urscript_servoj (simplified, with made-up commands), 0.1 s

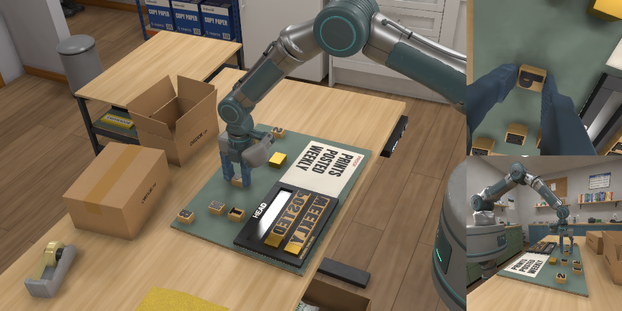R joints 17 62 77 0 41 -90, 660 -192 29, 1 0 -100, -95 30 -1, 40. Torso joints 253. Base. Camera 362 856 982, 23 -75 -62, -97 -21 -10
servoj([0.2971, 1.0786, 1.3453, 0.0066, 0.7074, -1.5648])
rq_move(142)
set_torso([0.253])
set_base([0.000, 0.000, 0.0000])

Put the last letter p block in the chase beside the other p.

servoj([0.2975, 1.0784, 1.3443, 0.0077, 0.7099, -1.5658])
rq_move(173)
set_base([0.000, 0.000, -0.0001])
